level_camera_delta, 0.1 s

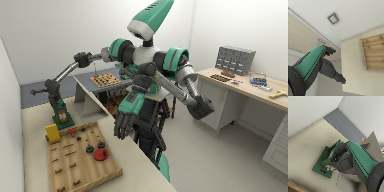R -594 602 933, 0 100 1, -58 0 81, 14, tips 11 32 123, 24 59 124, 2 63 125, -10 43 56, -22 42 51. L -57 397 491, 0 100 0, 55 0 83, 96, tips 15 12 123, 21 -106 124, 4 -106 125, -13 -107 122, -28 -104 102. Base. Camera 1631, 1 48 88, 100 -2 0

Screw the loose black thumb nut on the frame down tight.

R501499502500500500486t503508498i499497499m501496499r500500500l500500500 L501499501500500500500 B500500500
